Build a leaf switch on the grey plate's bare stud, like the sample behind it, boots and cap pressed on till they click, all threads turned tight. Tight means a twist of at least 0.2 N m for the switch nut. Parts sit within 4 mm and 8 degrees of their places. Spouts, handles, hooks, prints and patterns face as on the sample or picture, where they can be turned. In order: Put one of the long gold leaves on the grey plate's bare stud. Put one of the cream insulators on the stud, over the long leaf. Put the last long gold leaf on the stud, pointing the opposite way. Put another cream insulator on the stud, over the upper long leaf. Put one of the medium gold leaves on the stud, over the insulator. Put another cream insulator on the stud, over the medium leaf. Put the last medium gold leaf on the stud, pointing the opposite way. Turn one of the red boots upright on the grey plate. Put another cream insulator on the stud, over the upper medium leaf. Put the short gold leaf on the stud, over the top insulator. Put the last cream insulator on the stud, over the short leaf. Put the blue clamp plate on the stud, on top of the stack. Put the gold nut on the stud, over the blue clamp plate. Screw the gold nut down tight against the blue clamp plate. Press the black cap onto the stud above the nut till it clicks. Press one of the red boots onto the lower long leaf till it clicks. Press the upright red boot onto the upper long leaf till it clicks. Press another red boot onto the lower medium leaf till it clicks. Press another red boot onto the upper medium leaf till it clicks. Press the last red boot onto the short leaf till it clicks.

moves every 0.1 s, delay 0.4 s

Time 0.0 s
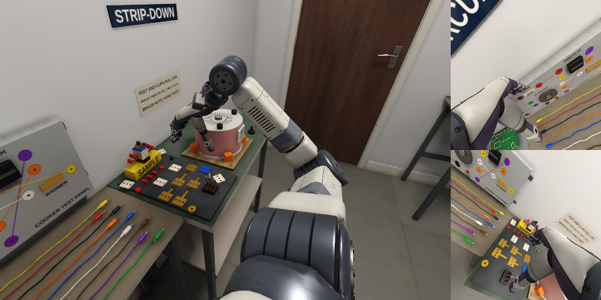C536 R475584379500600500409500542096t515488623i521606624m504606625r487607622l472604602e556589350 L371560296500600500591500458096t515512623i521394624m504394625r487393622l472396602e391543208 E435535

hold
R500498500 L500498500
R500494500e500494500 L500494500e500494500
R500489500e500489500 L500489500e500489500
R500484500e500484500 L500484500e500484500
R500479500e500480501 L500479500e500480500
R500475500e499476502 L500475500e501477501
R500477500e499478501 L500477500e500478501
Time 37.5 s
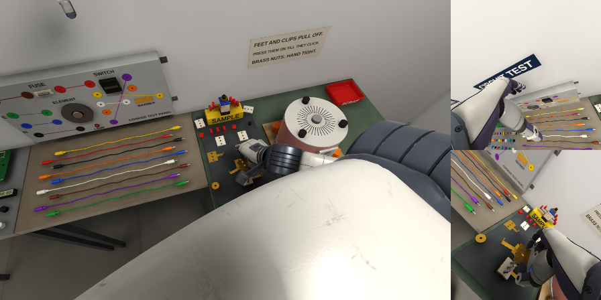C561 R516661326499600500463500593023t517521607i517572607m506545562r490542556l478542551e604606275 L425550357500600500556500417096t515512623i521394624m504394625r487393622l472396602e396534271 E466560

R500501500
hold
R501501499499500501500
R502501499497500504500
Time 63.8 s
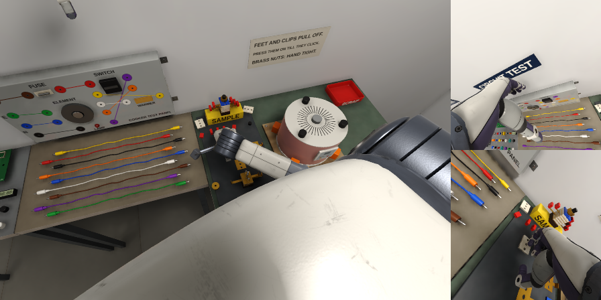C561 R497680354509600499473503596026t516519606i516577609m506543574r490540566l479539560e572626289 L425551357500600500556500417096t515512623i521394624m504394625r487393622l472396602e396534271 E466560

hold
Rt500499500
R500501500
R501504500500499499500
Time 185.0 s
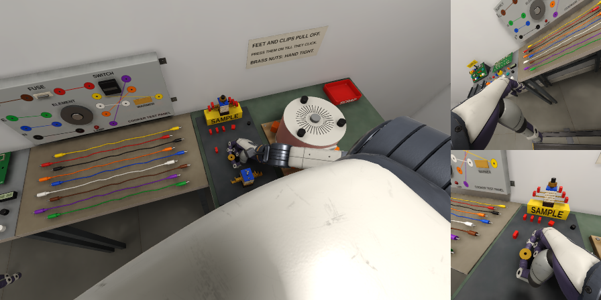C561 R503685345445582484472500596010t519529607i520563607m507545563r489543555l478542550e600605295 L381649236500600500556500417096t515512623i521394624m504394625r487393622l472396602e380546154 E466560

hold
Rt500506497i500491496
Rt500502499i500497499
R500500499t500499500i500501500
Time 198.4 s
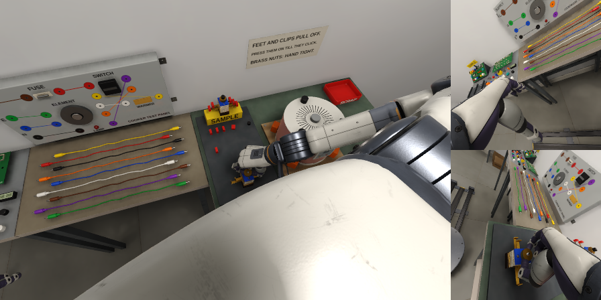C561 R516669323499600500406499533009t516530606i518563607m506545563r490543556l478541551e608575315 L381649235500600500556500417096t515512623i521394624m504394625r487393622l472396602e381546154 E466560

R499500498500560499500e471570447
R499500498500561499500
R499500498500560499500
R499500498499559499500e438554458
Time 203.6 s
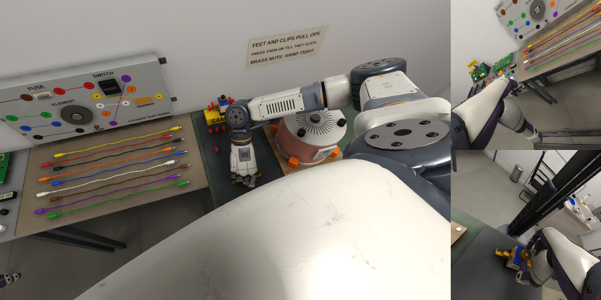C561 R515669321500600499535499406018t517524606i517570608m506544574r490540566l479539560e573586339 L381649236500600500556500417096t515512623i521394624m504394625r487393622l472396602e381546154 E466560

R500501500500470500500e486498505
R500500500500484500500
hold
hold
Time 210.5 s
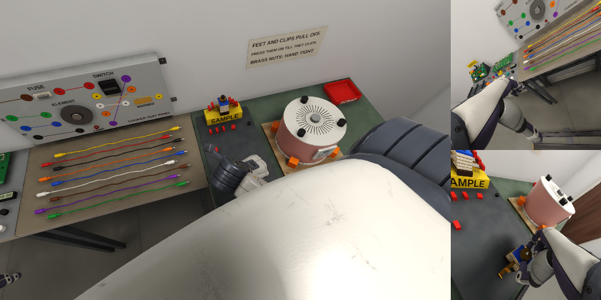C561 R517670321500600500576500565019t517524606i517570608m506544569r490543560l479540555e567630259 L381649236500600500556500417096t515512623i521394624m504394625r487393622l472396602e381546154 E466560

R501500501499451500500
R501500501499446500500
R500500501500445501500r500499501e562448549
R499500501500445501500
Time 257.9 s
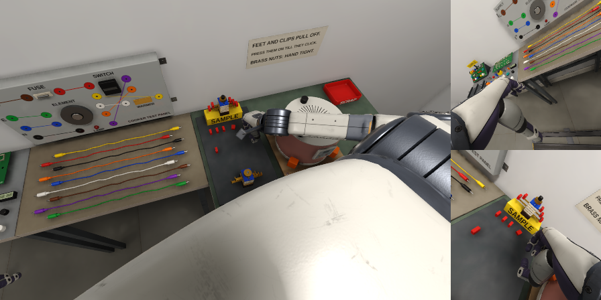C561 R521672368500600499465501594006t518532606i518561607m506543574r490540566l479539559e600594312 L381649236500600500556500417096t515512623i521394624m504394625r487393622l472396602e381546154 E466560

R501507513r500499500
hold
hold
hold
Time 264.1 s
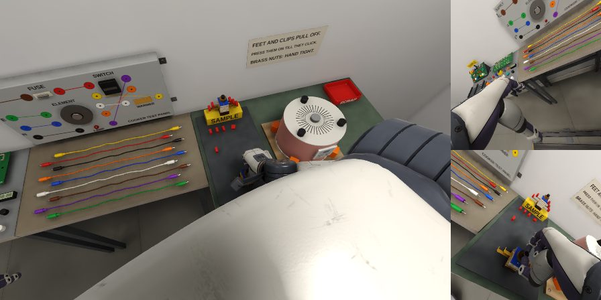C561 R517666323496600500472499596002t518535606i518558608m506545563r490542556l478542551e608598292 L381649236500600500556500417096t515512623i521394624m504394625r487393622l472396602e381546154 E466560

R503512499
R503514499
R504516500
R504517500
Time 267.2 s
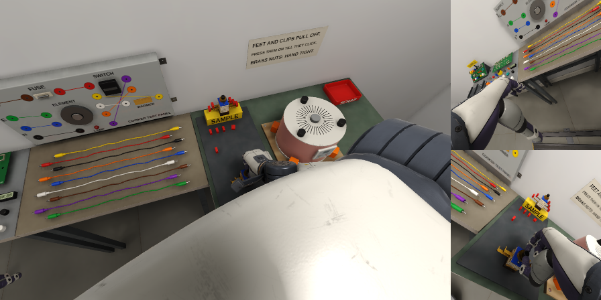C561 R517667322495600501472498596005t516534606i518562608m506545562r490543556l478542550e608598292 L381649236500600500556500417096t515512623i521394624m504394625r487393622l472396602e381546154 E466560

R500499501t501497500i500501499m500498507r500497505l501498506
R500493503m500499507r500499506l500499504
R499487509500498499500i499501500m500500505r500500505
R495486523501492497500m500501504l500500502
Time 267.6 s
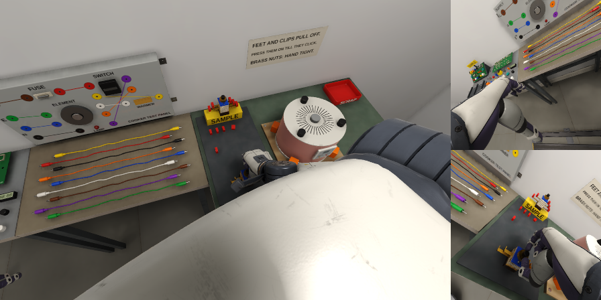C561 R517667322495600501472498596007t516532606i518564608m506544565r490542558l478541552e608598292 L381649236500600500556500417096t515512623i521394624m504394625r487393622l472396602e381546154 E466560

R492490538503485495500r500500502
R490501549506477493500r500500502
R489512554508472492500l500500502
R489518554509469492500
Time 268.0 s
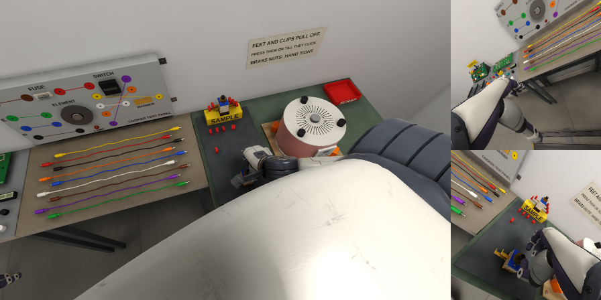C561 R516662327497600501467498594010t517530606i517565608m506543573r490540564l478540556e607595297 L381649236500600500556500417096t515512623i521394624m504394625r487393622l472396602e380546154 E466560

R490520554511468493500
R490521552512469495500l501499501
R491521551511469496500
R492520547510473498500
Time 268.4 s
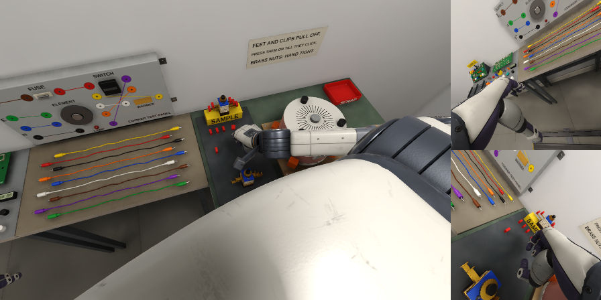C561 R512666349506599512433495574010t517530606i517565608m506544574r490540566l478540559e603591310 L381649235500600500556500417096t515512623i521394624m504394625r487393622l472396602e381546154 E466560

R493518542509479499500
R495515529505488500500
R497509519502495500500
R499505508
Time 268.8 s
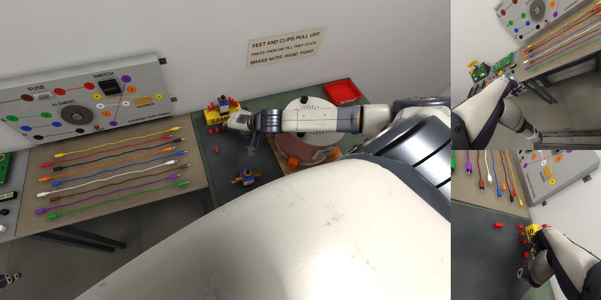C561 R508674372503595530408491538010t517530606i517565608m506544574r490540566l479539560e595590321 L381649236500600500556500417096t515512623i521394624m504394625r487393622l472396602e381546154 E466560

hold
hold
hold
hold
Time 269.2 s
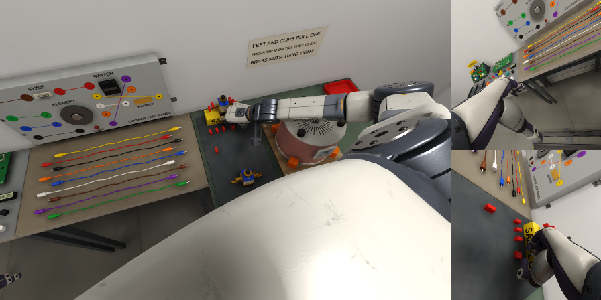C561 R507679381500594535404490526010t517529606i517565608m506544574r490540566l479539560e590589327 L381649236500600500556500417096t515512623i521394624m504394625r487393622l472396602e381546154 E466560

R499501500
R498504500
R498507500501500501500
R499509500
R500509501500499500500
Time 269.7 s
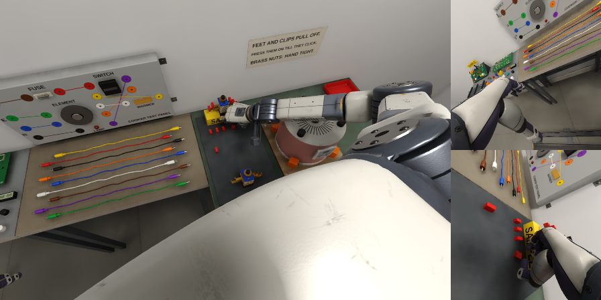C561 R506679381500594535404490526010t517529606i517565608m506544574r490540566l479539560e589589327 L381649236500600500556500417096t515512623i521394624m504394625r487393622l472396602e381546154 E466560

R500507501
R500506500
R499504499
R500503500
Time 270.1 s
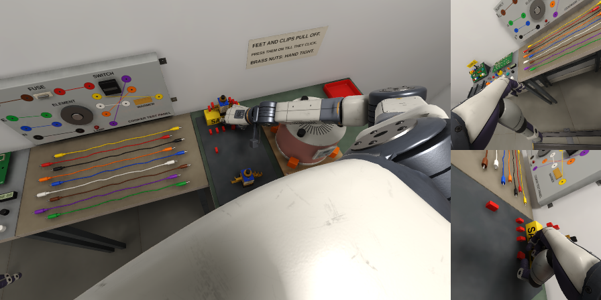C561 R506682381499593536404489526010t517529606i517565608m506544574r490540566l479539560e588592326 L381649236500600500556500417096t515512623i521394624m504394625r487393622l472396602e380546154 E466560

hold
hold
Rt501504501i501495500
hold
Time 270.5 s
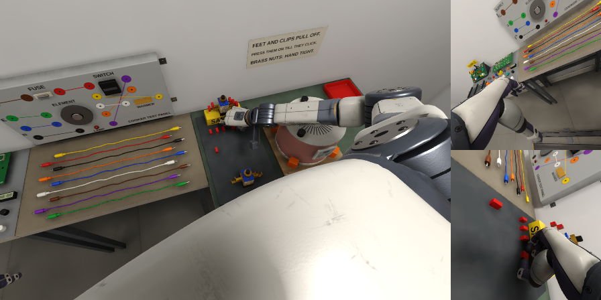C561 R506684381499594535404489525010t517529606i517565608m506544574r490540566l479539560e587593326 L381649236500600500556500417096t515512623i521394624m504394625r487393622l472396602e381546154 E466560

Rt500504500i501494499
Ri501494500
Rt500499499i500498499
Rt500502498i500496497m500500499r500500498l500500499
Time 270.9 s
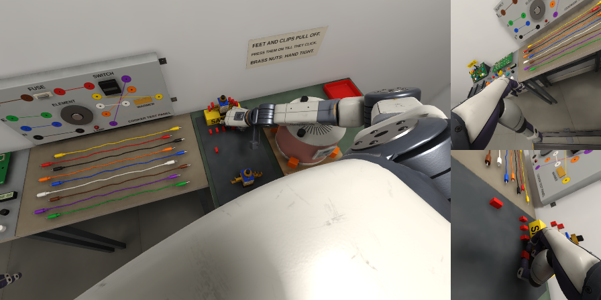C561 R506684381499593535404489525006t518532607i518562608m506544574r490540566l479539560e587593326 L381649236500600500556500417096t515512623i521394624m504394625r487393622l472396602e380546154 E466560

Rt501507496i501493495m500500497r500500497l500500497
Rt501508496l501500497
Rt501509496i502491496m500500497r500500497
Rm500500497r500500497l501501498
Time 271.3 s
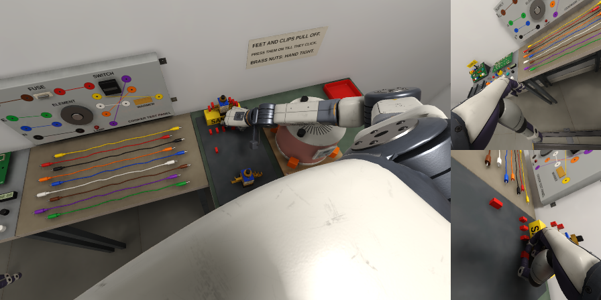C561 R506684381499593535404489525005t517532606i518559608m506544574r490540566l479539559e587593326 L381649236500600500556500417096t515512623i521394624m504394625r487393622l472396602e381546154 E466560

Rm500500497l500500498
Rm500500497r500500497l500500498
Rm500500497l500500498
R500499500m500500497r500501497l500501498
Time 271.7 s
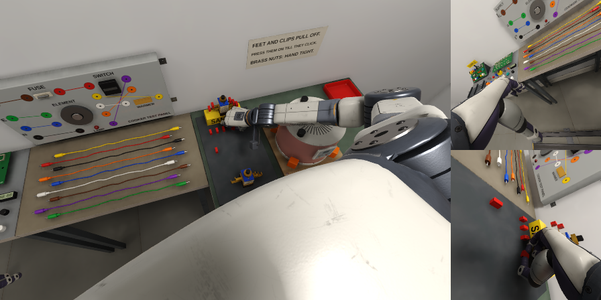C561 R506684381499593535404489525003t519533606i519559608m506544570r490540562l479539556e587593326 L381649236500600500556500417096t515512623i521394624m504394625r487393622l472396602e381546154 E466560

R500494497500499500500
R500489493500496499500m500500497l500501498
R500490487500490498500m500501498r499501498
R499494482500484497500
R500498480499482496500
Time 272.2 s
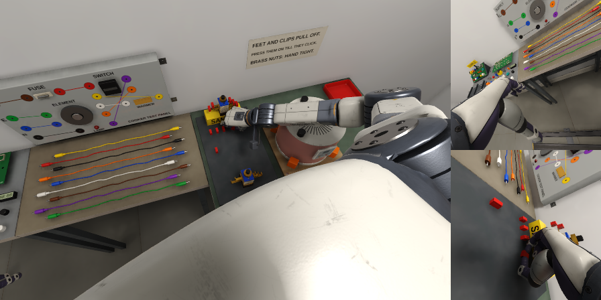C561 R506684381499594535404489525003t519533606i519559608m506544565r490541558l479540553e588592326 L381649236500600500556500417096t515512623i521394624m504394625r487393622l472396602e381546154 E466560

R501500480499482496500i501490495r500502499l500501499
R501501479500481496500
R502502478500480496500
R502504479500483497500
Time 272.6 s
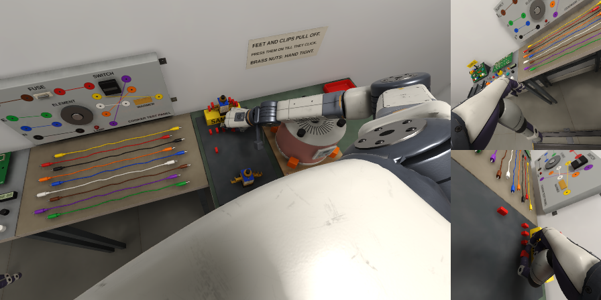C561 R505680375496593535401493508004t519533606i519559608m506545563r490541556l478541551e587582333 L381649236500600500556500417096t515512623i521394624m504394625r487393622l472396602e380546154 E466560

R502506483500488497500
R501506487499494498500
hold
R500501498500499500500t499507497
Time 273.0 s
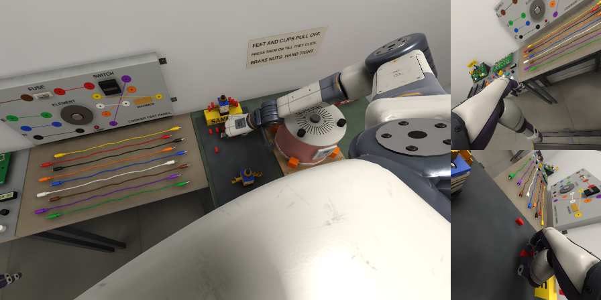C561 R506681366491594534402498480003t519534605i518558608m506545563r490543556l478542551e581571341 L381649236500600500556500417096t515512623i521394624m504394625r487393622l472396602e381546154 E466560

hold
hold
R500501500
R500503500
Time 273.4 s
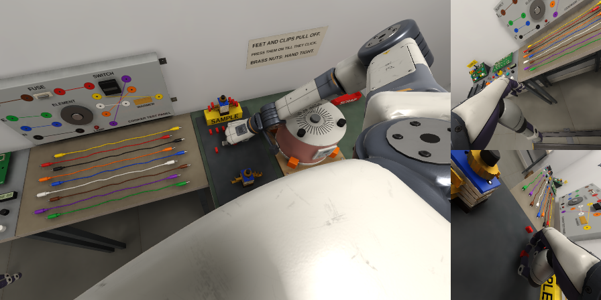C561 R506682362491594533404500472003t519534605i518559608m506545563r490543556l478542550e579570342 L381649236500600500556500417096t515512623i521394624m504394625r487393622l472396602e380546154 E466560

R500504499
R500504499
R500504500
R500504500
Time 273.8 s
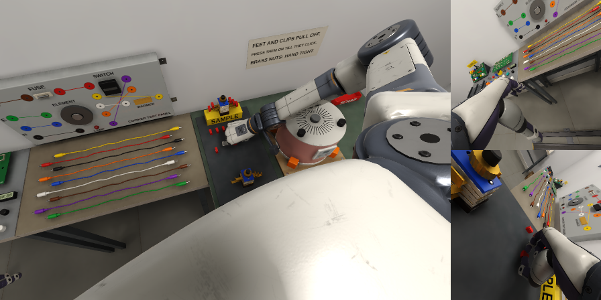C561 R506683362490594533404500472003t518534605i518559609m506545563r490543556l478542550e579571342 L381649236500600500556500417096t515512623i521394624m504394625r487393622l472396602e381546154 E466560

R500500500t500506498i502490493
hold
hold
hold
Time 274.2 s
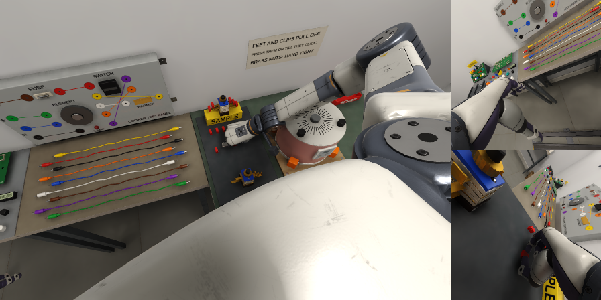C561 R506684362490594533404500472003t518534605i518559608m506545563r490543556l478542550e579572342 L381649236500600500556500417096t515512623i521394624m504394625r487393622l472396602e380546154 E466560

hold
hold
Rt500506498i502492495
Rt500503499i501496498
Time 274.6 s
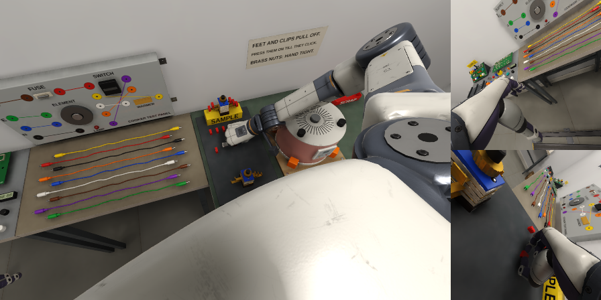C561 R506684362490594533404500472003t518534606i518558608m506545563r490543556l478542550e579572342 L381649236500600500556500417096t515512623i521394624m504394625r487393622l472396602e381546154 E466560

Rt500499500i500501500
Rt500497501i499503500
Rt500495501i499505500
Rt499491501i499509500m500499504r500498504l500499503
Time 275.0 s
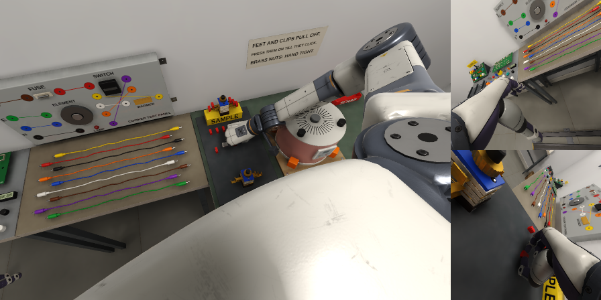C561 R506684362490594533404500472003t518534606i518558608m506545563r490543556l478542550e579572342 L381649236500600500556500417096t515512623i521394624m504394625r487393622l472396602e380546154 E466560

Rt499495500i499507500m500498507
Rt499498499m500498507r500498507l501498506
Rt500503499i500499499m500500508r500499508l501498507
R499496499500503500500t500504499i501496499m500501504r500499505l501499505
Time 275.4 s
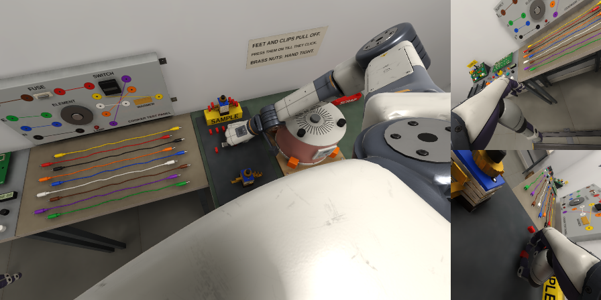C561 R506684362490594533404500472012t518528607i518564608m506545564r490543556l478541551e579572342 L381649236500600500556500417096t515512623i521394624m504394625r487393622l472396602e381546154 E466560

R499491499502507501500t500502500i500498500m500501503r500500503
R499492497503509501500t500503499i500496499m499500500r500501500
R501495499503510500500t500499500i500501500m500500501r500500501
R500497500503510500500
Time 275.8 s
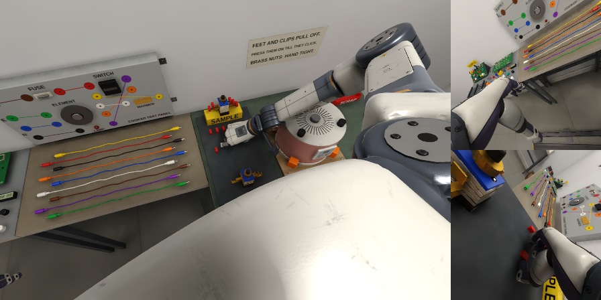C561 R506684362491594533404500472014t517527606i517567608m506543573r490540565l479539558e580572341 L381649236500600500556500417096t515512623i521394624m504394625r487393622l472396602e381546154 E466560

R499498502504510501500
R499499501504511501500
R499498500504511500500
R499498500504511500500
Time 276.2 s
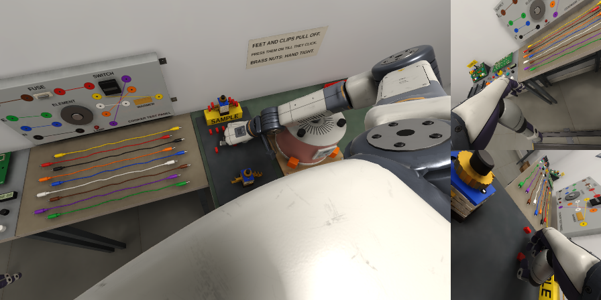C561 R505681361495593537401501486011t517529606i518565607m506543574r490540566l479539559e590581331 L381649236500600500556500417096t515512623i521394624m504394625r487393622l472396602e380546154 E466560

R498498500507519500500
R497498499510528498500
R498496500511533497500
R497495501512535496500
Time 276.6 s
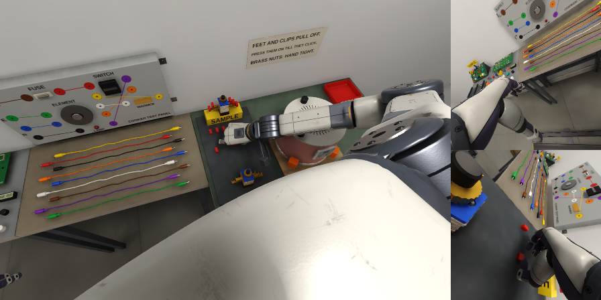C561 R506680361501590543400501501013t517528606i518566607m506544574r490540566l479539559e594590322 L381649236500600500556500417096t515512623i521394624m504394625r487393622l472396602e381546154 E466560

R496496501511536494500
R496496500510536492500e452543476
R497497501509535491500e446536484
R497498501508535490500
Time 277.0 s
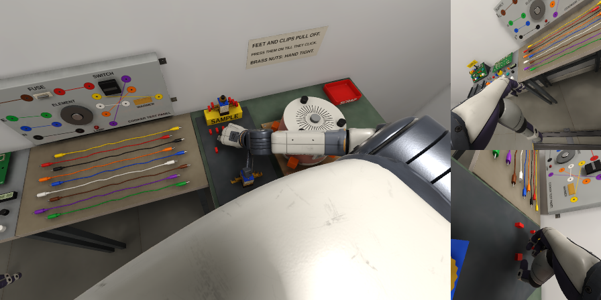C561 R506679362523584549409500542013t517528606i518566607m506544575r490540566l479539559e589610305 L381649236500600500556500417096t515512623i521394624m504394625r487393622l472396602e380546154 E466560

R498500501506532490500
R498503501504528491500
R498503501502518494500
hold
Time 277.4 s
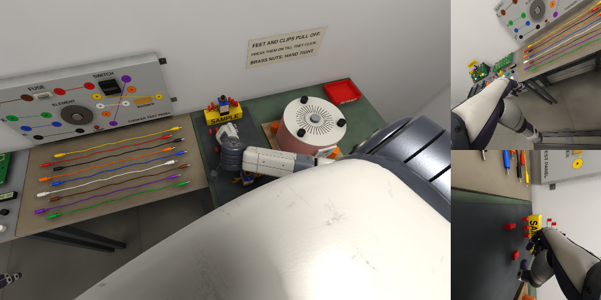C561 R507677362556573539443500582013t517528606i518566607m506544575r490540566l479539559e568625296 L381649236500600500556500417096t515512623i521394624m504394625r487393622l472396602e381546154 E466560

hold
hold
R500504499
R501508499500499500500
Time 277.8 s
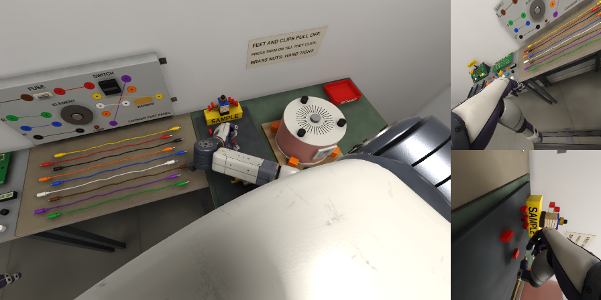C561 R508678361574565520474500597013t517528606i518566607m506544575r490540566l479539559e554629295 L381649235500600500556500417096t515512623i521394624m504394625r487393622l472396602e381546154 E466560

R501510499
R500509500
R500508499
R500506500
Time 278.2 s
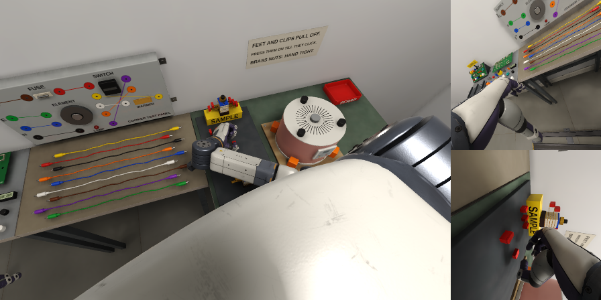C561 R508679361574564520473500596013t517528606i518566607m506544575r490540566l479539559e553630295 L381649236500600500556500417096t515512623i521394624m504394625r487393622l472396602e380546154 E466560

R500504500
R499503500
hold
hold
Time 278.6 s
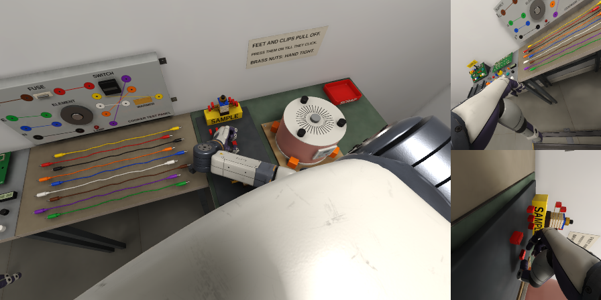C561 R508682361574564521473500596013t517528606i518566607m506544575r490540566l479539559e553630294 L381649236500600500556500417096t515512623i521394624m504394625r487393622l472396602e381546154 E466560

Rt500505500i500495500
hold
hold
Rt500499500i500499500
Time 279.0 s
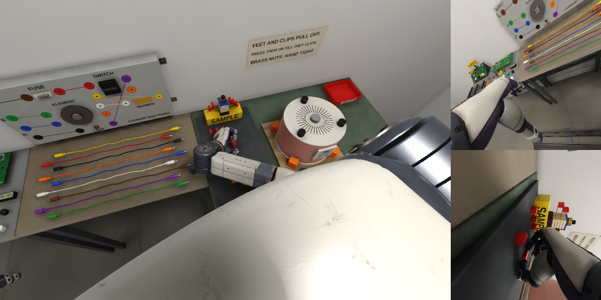C561 R508683361574564521473500596013t517528606i518566607m506544575r490540566l479539559e553630294 L381649236500600500556500417096t515512623i521394624m504394625r487393622l472396602e381546154 E466560

Rt501502498i501495498m500500498r500500498l500500499
Rt501508496i502490495m500500497r500500497l500500497
Rt501512494i502488493m500500497r500500497
Ri502489494m500500497r500500497l501501497
Rt501514494i502487494m500500497r500500497
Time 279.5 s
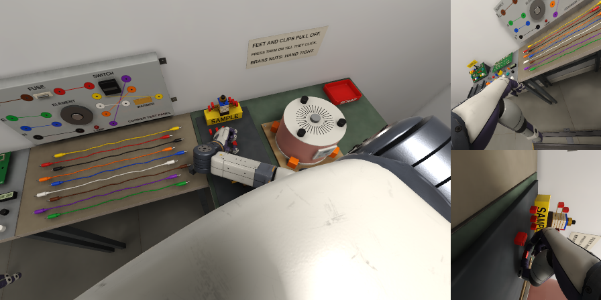C561 R508683361574565521473500596008t517530606i518562608m506544574r490540566l479539559e553630294 L381649236500600500556500417096t515512623i521394624m504394625r487393622l472396602e381546154 E466560

Rm500500497r500500497l501501498
Ri503486493m500500497r500500497l500500498
R500500500500500501500m500500497l500500498
R498496498497500509500m500500497r500501497l500500498
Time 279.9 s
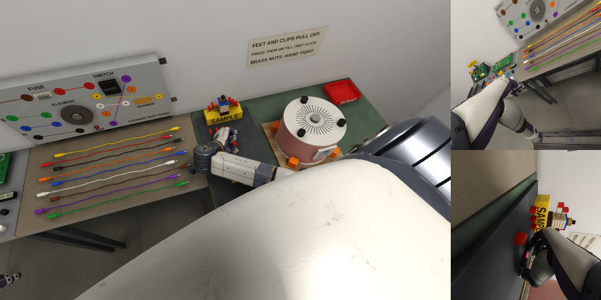C561 R508683361574565521473500596006t518532606i518562608m507544570r490540562l479540555e553630294 L381649236500600500556500417096t515512623i521394624m504394625r487393622l472396602e381546154 E466560

R496493495494499519500e522497496
R497492494492500529500m500500497l500501498e534495492
R498494494490500536500m500501498r499501499e540493488
R498496495489500538500e542490486
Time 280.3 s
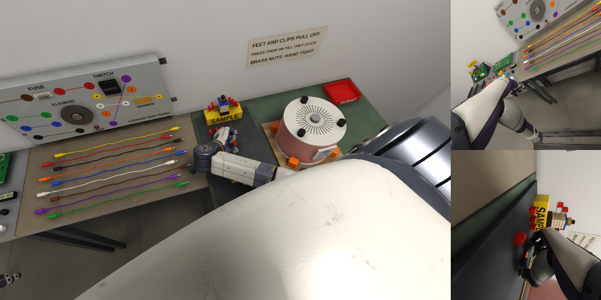C561 R507683360570569520473500596006t517532606i520561608m507544566r490540559l479540553e554630294 L381649236500600500556500417096t515512623i521394624m504394625r487393622l472396602e381546154 E466560

R498497495489499539500
R497498495489499539500t502513493m500501499r500501499
R498500495488500539500
R498501495488500539500
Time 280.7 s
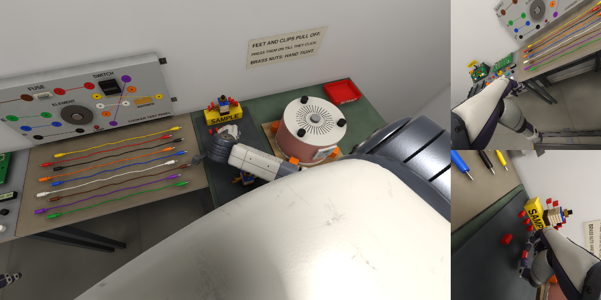C561 R504682358529595508472500596006t517532606i520561608m507544563r490541557l478541551e570627289 L381649236500600500556500417096t515512623i521394624m504394625r487393622l472396602e380546154 E466560

R498503494489500539500
R497504494490500534500
R497506495492500525500
R498505499496501514500
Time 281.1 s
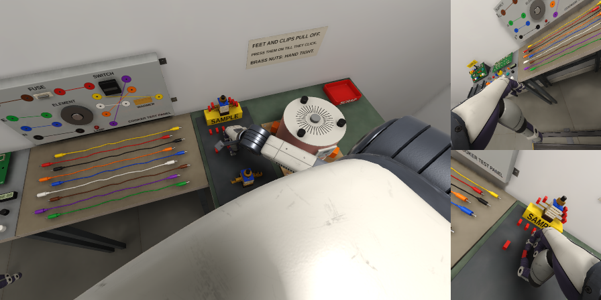C561 R500681354466593489471500596007t518532606i520561608m507545562r490542556l478541551e586620285 L381649236500600500556500417096t515512623i521394624m504394625r487393622l472396602e380546154 E466560

R500503500
hold
hold
hold
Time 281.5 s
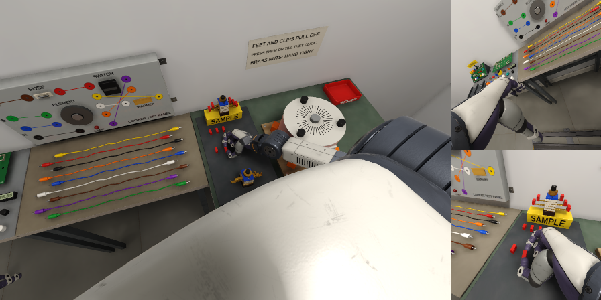C561 R498682352439577482472500596007t518532606i520561608m507545562r490542556l478541551e594612291 L381649235500600500556500417096t515512623i521394624m504394625r487393622l472396602e380546154 E466560

hold
R500501500
R500503500
R500504499
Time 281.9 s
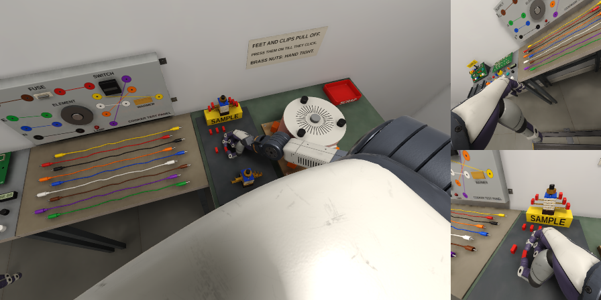C561 R498682352439577482472500596007t518532606i520561608m507545562r490542556l478541551e595612292 L381649236500600500556500417096t515512623i521394624m504394625r487393622l472396602e380546154 E466560

R500504500
R500503500
R500503500
R500503500
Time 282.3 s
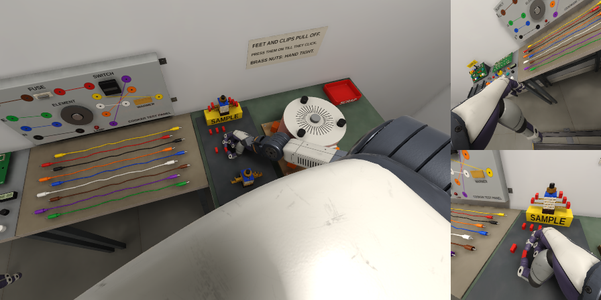C561 R498683352439577482472500596007t518532606i520561608m507545562r490542556l478541551e594612292 L381649236500600500556500417096t515512623i521394624m504394625r487393622l472396602e381546154 E466560

R500500500
hold
Rt503513494i501486492r500501500
hold
